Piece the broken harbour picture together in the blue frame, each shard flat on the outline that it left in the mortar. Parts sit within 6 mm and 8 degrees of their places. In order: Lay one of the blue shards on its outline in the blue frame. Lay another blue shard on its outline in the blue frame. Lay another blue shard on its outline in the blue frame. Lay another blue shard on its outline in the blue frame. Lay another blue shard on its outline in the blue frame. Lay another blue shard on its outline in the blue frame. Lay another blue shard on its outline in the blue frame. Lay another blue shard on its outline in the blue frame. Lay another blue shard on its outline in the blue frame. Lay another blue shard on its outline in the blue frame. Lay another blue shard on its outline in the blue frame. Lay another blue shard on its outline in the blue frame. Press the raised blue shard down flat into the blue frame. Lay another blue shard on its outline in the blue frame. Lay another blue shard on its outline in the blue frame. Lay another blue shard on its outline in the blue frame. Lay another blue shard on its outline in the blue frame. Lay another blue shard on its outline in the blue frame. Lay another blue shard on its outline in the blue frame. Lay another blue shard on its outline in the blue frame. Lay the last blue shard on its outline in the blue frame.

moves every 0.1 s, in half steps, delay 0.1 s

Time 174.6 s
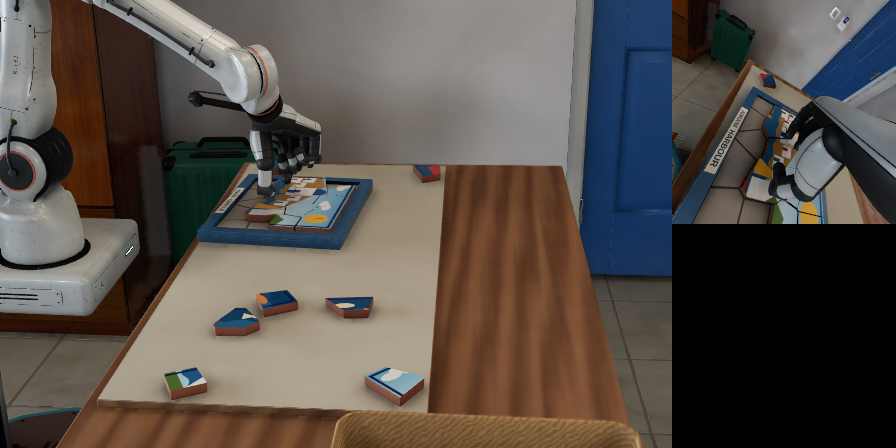C522 R469659691502600502540497592032t522530658i522604660m509562605r486557594l470556584e366549677

R486502384498550501500
R488502383497550502500
R488502383497550502500
R489502385496550500500
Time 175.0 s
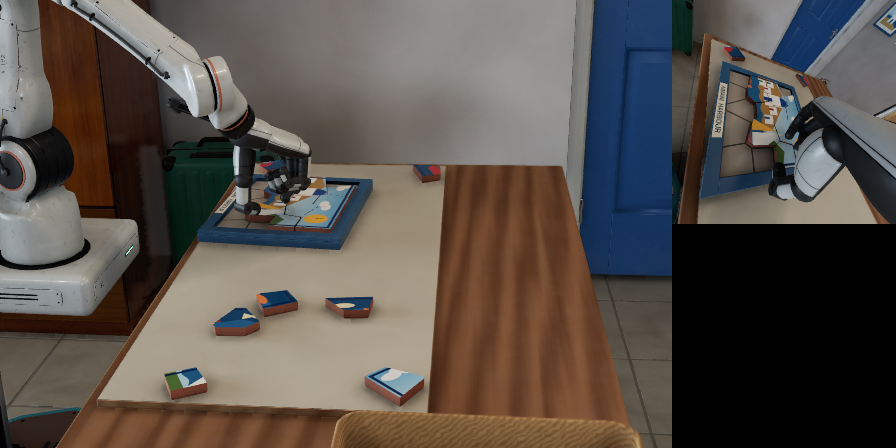C522 R467659666501600503572497569032t522530658i522604660m509562605r486557594l470556584e359548677

R488502383496552500500
R489502385497550502500
R488502383497550502500
R488502383497550502500
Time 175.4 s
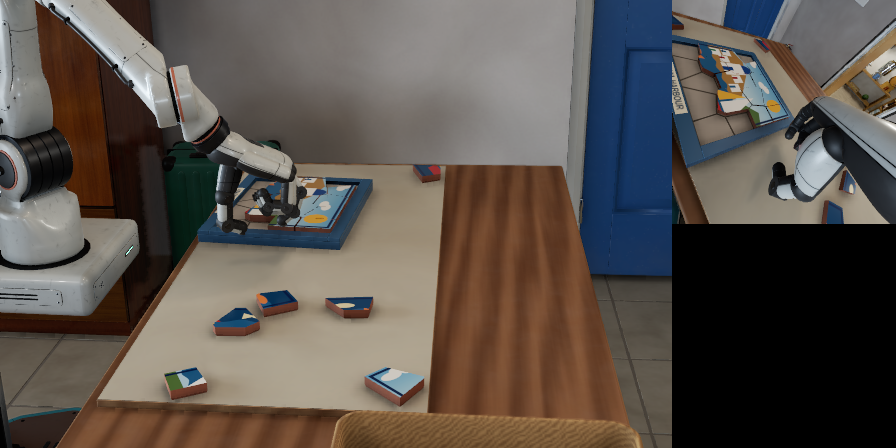C522 R465659641501600502593498537032t522530658i522604660m509562605r486557594l470556584e358548677

R489502385497552502500
R490502382497552502500
R489502385496550500500
R487506386494550501500
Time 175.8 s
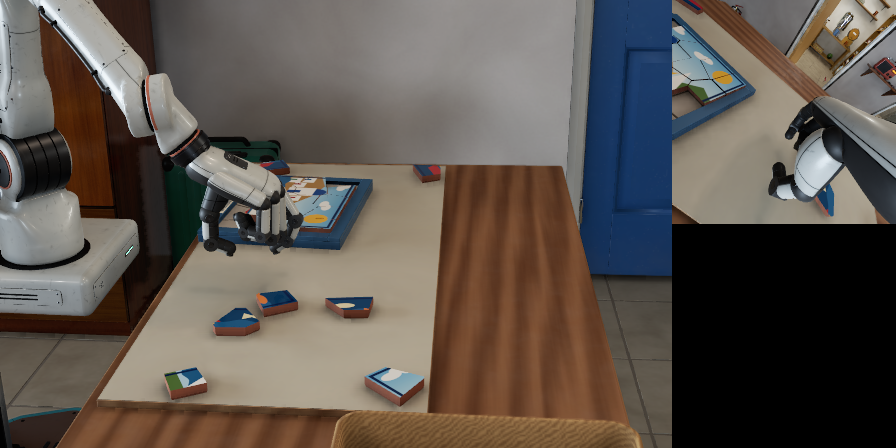C522 R463659615501600503600499499032t522530658i522604660m509562605r486557594l470556584e361549674

R489510385495550503500
R490518391497552502500
R491524406496552500500
R492524429496542500500
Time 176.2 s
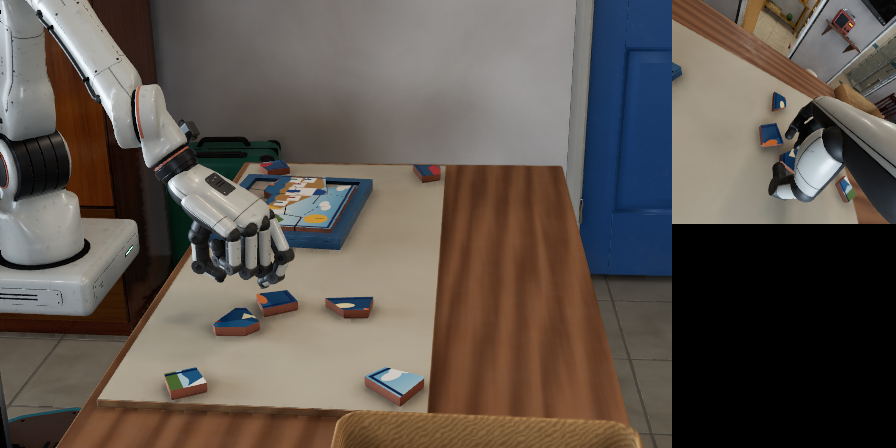C522 R461661590500600503592501461032t522530658i522604660m509562605r486557594l470556584e365550668

R496522452496528500500
R497516474496516500500
R498508492
hold
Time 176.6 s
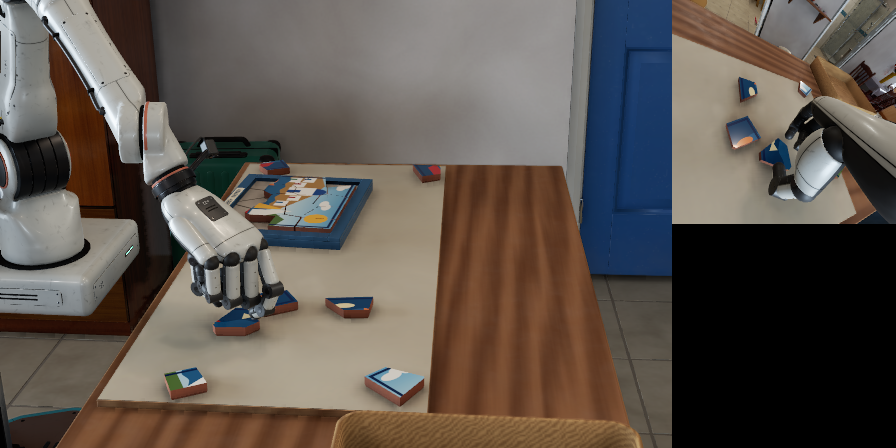C522 R461665579501600502580501440032t522530658i522604660m509562605r486557594l470556584e369551663

hold
hold
hold
hold
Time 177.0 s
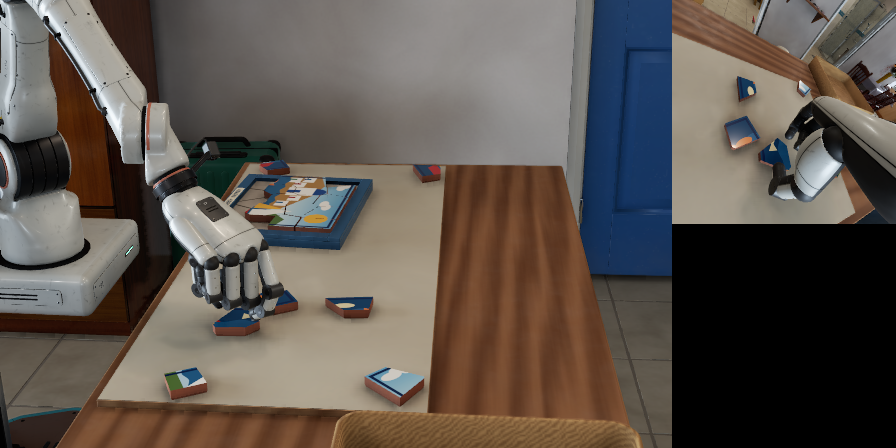C522 R461665579500600501580500440032t522530658i522604660m509562605r486557594l470556584e369551664

hold
hold
R496504500
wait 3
R494506497498502501500
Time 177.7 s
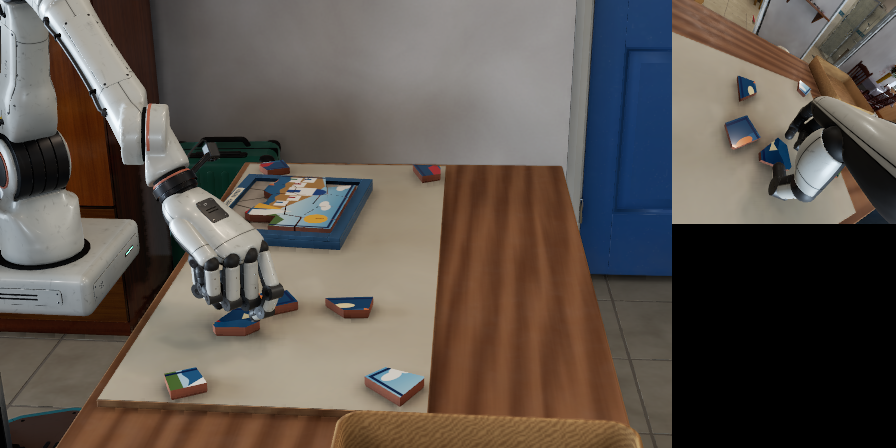C522 R461666579500600501580500440032t522530658i522604660m509562605r486557594l470556584e369551663

R492512493
R493516495500502500500
R495516498
R496514500
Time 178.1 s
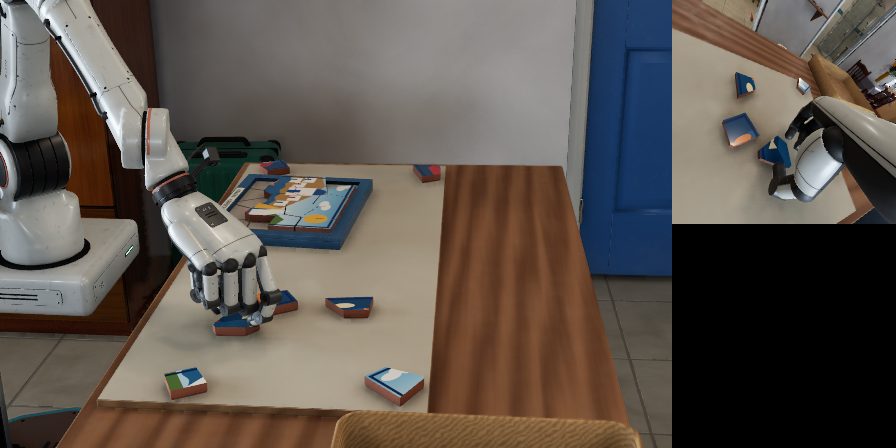C522 R460668578500600500579500439032t522530658i522604660m509562605r486557594l470556584e370551663

R496512500
hold
hold
hold
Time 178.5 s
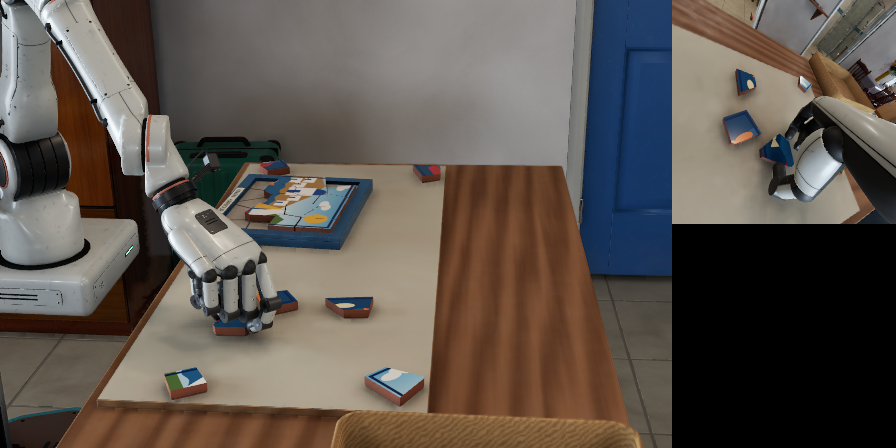C522 R460670577500600500579500439032t522530658i522604660m509562605r486557594l470556584e370551662

Rt501505496i501495496
hold
Ri501496497
Ri501496499
Rt499499502i500498499
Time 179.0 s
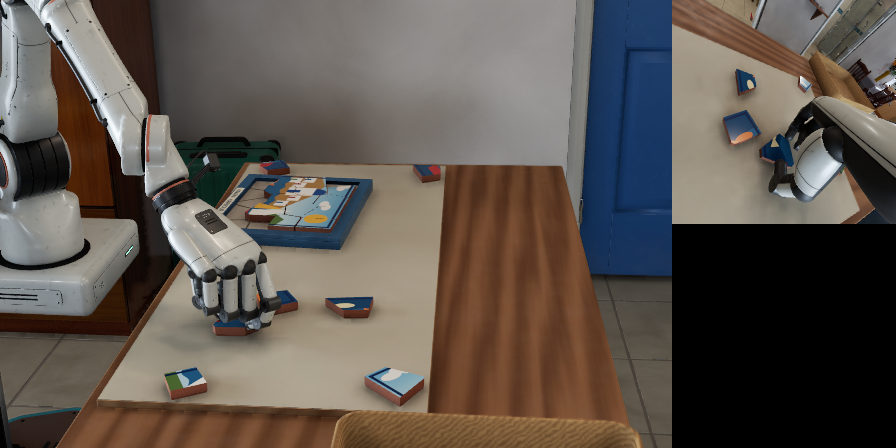C522 R460670578500600500579500439025t523534655i523599656m509562605r486557594l470556584e370551662

Rt500504501i501493498m500500497r500500497l500500498
Rt501511499i502489496m500499495r500500496l501500496
Rt501513498i502488496r500500496
Rt501513496i502487495m500500495r500500496l501501496
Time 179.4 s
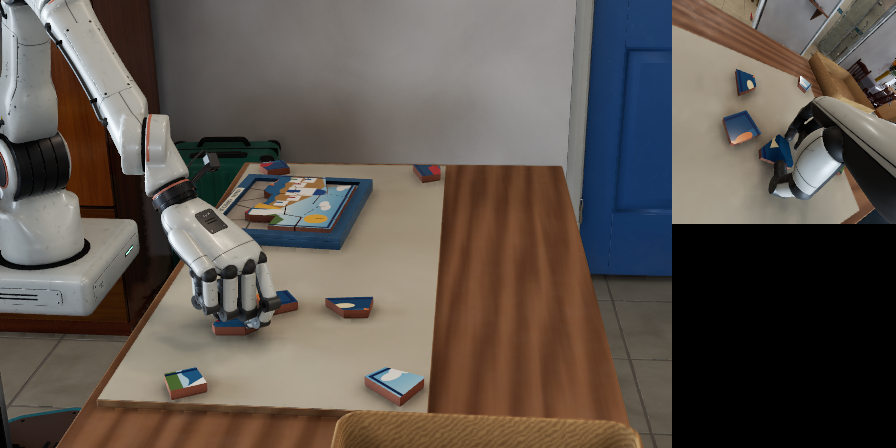C522 R460669578500600500579500439025t523533657i524597656m509561601r486557591l470556582e370551662

Rt501513495m500500495r500500496l501501496
Rr500500496
Rm500500496r499501496l500501497
Rm500500496r499501496l500501497
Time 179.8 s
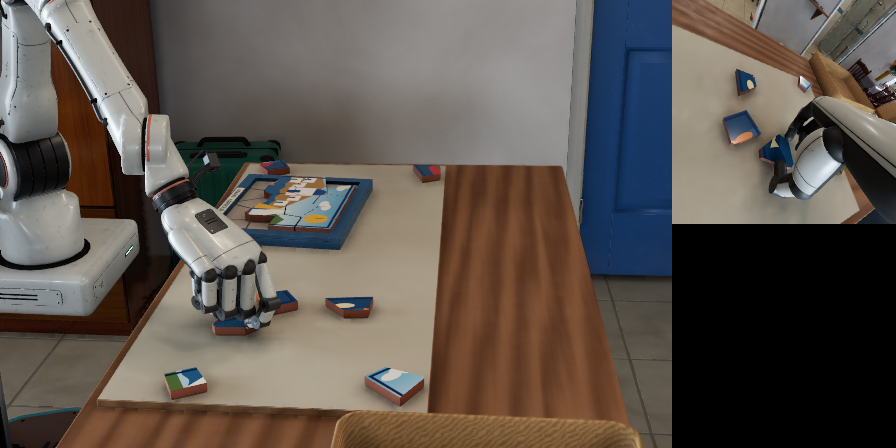C522 R460670578500600500579500439024t523533656i524597656m509561596r487557586l471557577e370551662

hold
R497498502m500501497r500501497l500501497
R497488502
R497474499
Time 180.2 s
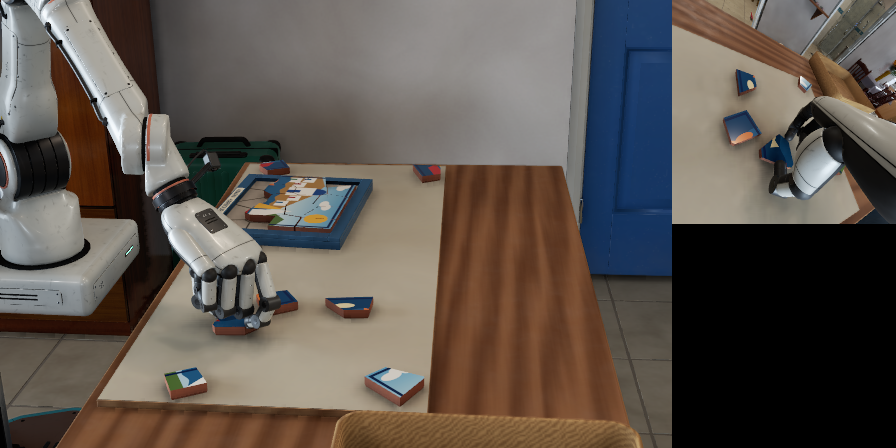C522 R460669578500600500579501439025t523533656i524597656m509562591r486558582l469558574e370551662

R496464509500494500500t502513495m500502498r499502498l500501499
R496462530500486500500
R497466561500476500500
R497472593500468500500r500502499
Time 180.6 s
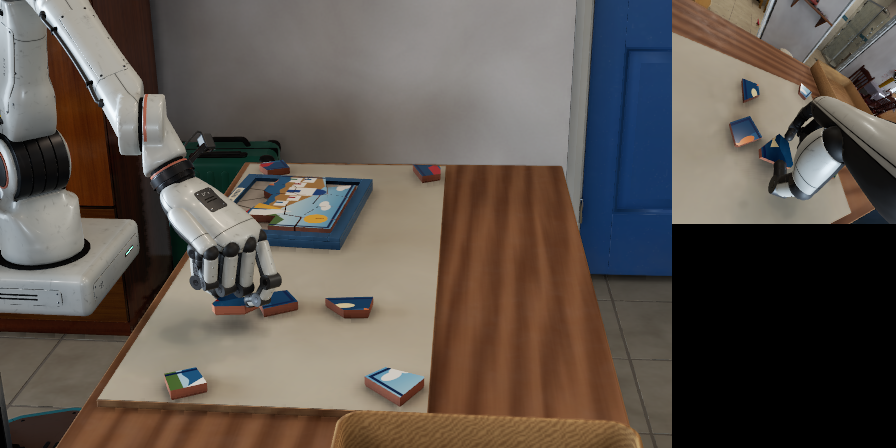C522 R460662582500600500583500445026t523533656i524597656m509564589r485560580l469560572e367550666

R497478614500462500500
R496486621502460499500
R496494621503462501500
R497498618504462500500
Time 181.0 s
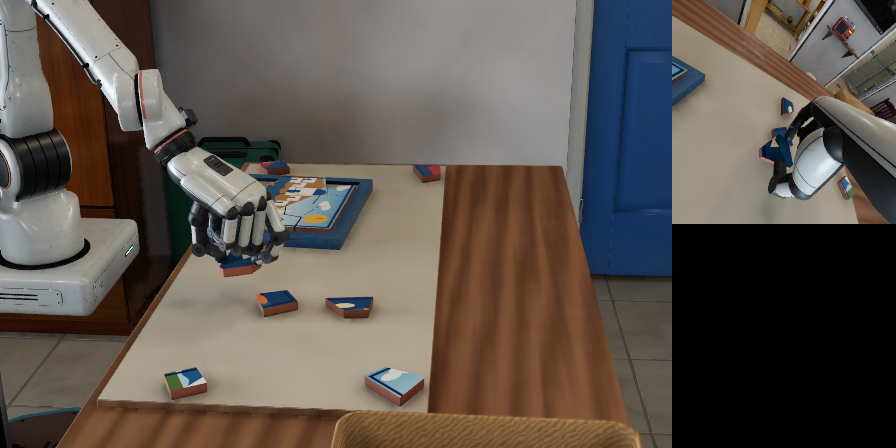C522 R460657607500600498595500470026t523533656i524597656m509564589r486561579l469560572e357548677

R498500620504462500500
R498502620504460500500
R498502620504462500500
R498502620504462500500
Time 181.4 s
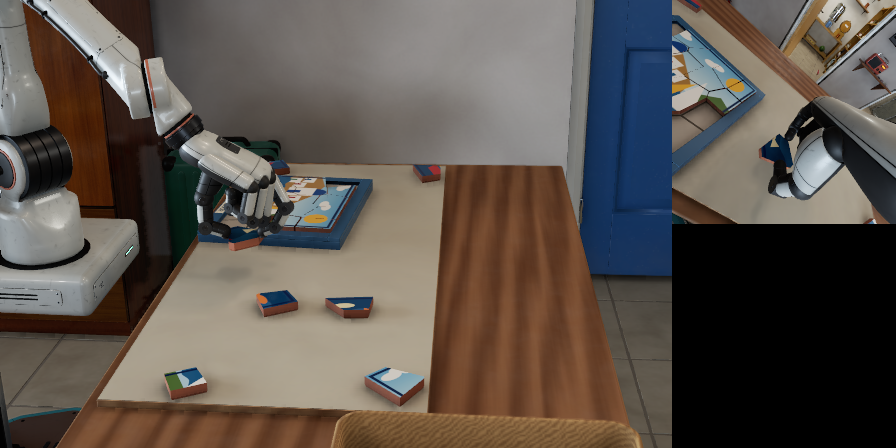C522 R459657632500600498600500498026t523533656i524597656m509564589r486561579l469560572e348549685

R496502621504462500500
R497500618504462500500
R498500620504460500500
R498502620504460500500
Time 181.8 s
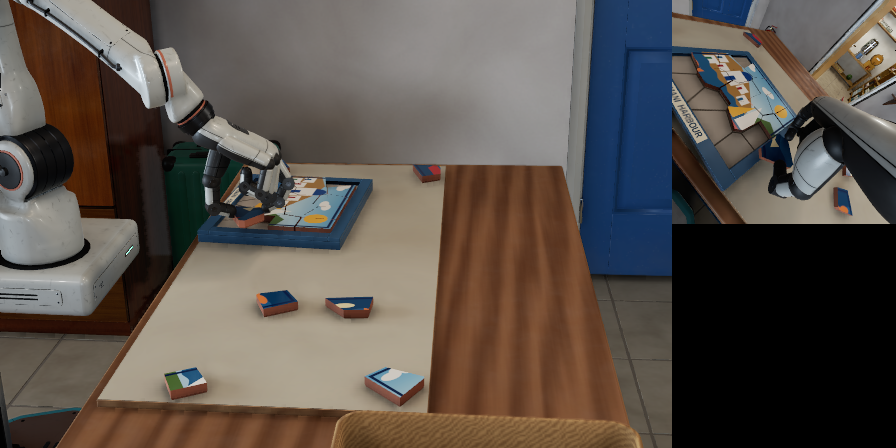C522 R459657659500600498596500527026t523533656i524597656m509564589r486561579l469560572e340550687

R498502620504462500500
R498504620504462500500
R497508614504462500500
R496512600504462500500
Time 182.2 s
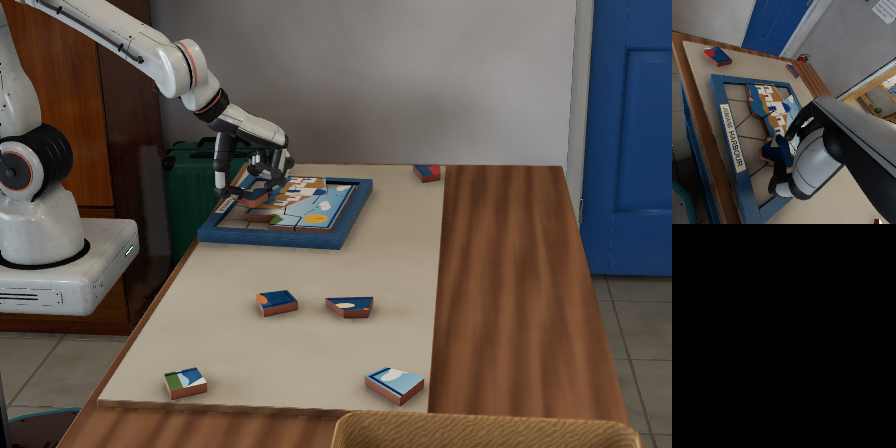C522 R459658684500600498584501554026t523533656i524597656m509564589r486561579l469560572e338551683

R497512577504468500500
R500512553504478500500
R499508530504486500500
R498504513
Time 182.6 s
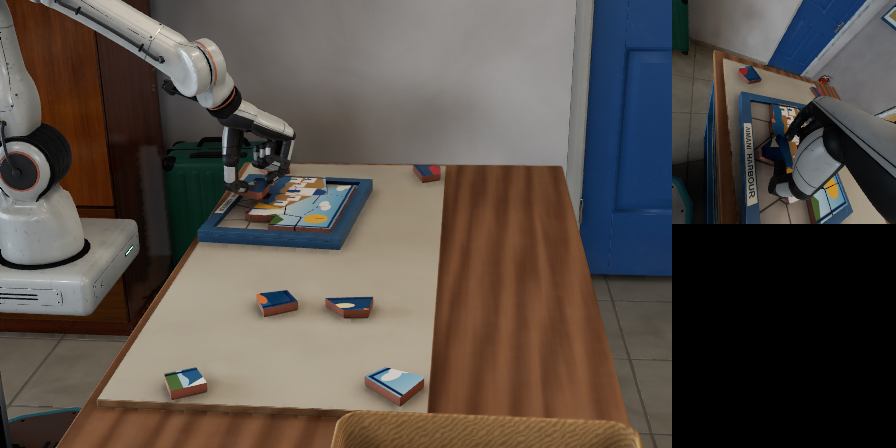C522 R459660699500600498571501570026t523533656i524597656m509564589r486561579l469560572e342550680

hold
hold
hold
hold
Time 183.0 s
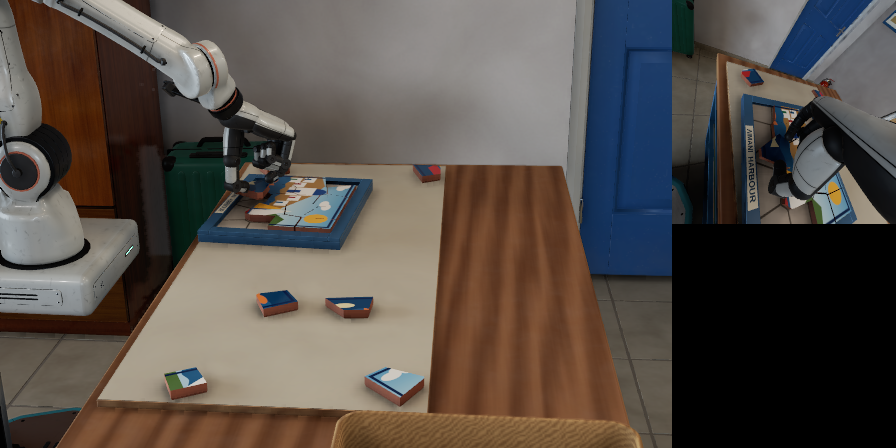C522 R459661700500600500570500571026t523533656i524597656m509564589r486561579l469560572e344549680

hold
R499498498
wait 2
Rt500513495
hold
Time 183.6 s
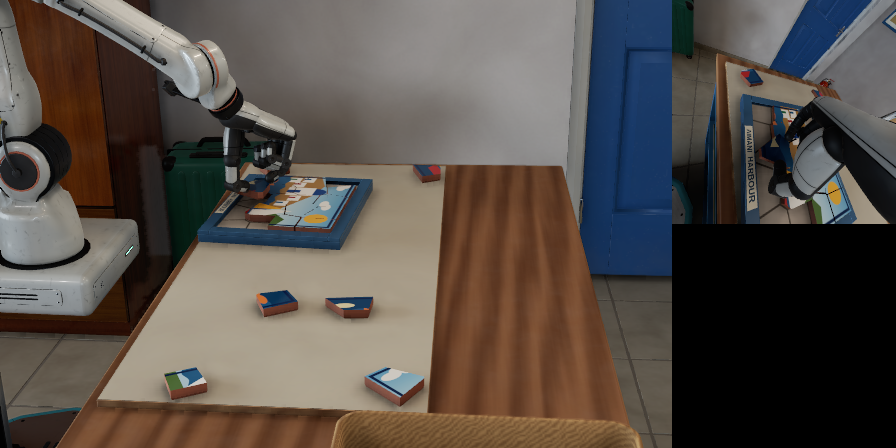C522 R459660700500600500570500571026t523533656i524597656m509564589r486561579l469560572e344549680

hold
hold
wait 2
R496502500499500498500
R496506500496500497500
